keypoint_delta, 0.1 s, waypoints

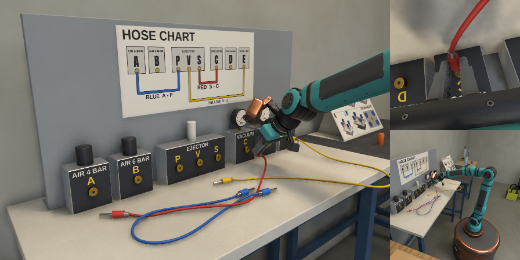R 204 294 980, -41 74 53, -79 0 -61, 15. Camera 350, -1 22 98, 100 2 0

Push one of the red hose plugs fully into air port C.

R501500498489500491513500509
